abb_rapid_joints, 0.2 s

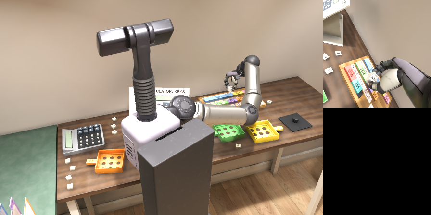R joints 121 124 88 81 -87 -83 -40, 223 -619 181, 0 2 -100, 100 -5 0, 22, tips 13 22 104, 20 56 105, 5 57 105, -9 36 47. Torso joints 825. Base. Camera -609 395 995, 66 -46 -59, -60 -80 -5
MoveAbsJ [121.2,124.5,88.0,81.3,-86.6,-82.9,-40.3], vmax, fine, tool0;
g_MoveTo 21.8;
Set_thumb [12.6,21.9,104.1];
Set_index [19.7,55.9,105.5];
Set_middle [5.4,56.6,104.5];
Set_ring [-9.0,35.8,46.6];
Set_torso [824.6];
Set_base [0.0,0.0,0.0];

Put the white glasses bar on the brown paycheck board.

MoveAbsJ [123.7,122.8,78.2,70.8,-91.8,-69.5,-35.9], vmax, fine, tool0;
g_MoveTo 7.1;
Set_thumb [13.6,31.5,101.7];
Set_index [19.0,50.2,104.1];
Set_middle [5.3,52.8,103.2];
Set_ring [-9.0,35.8,46.5];
Set_base [-0.1,0.1,0.0];
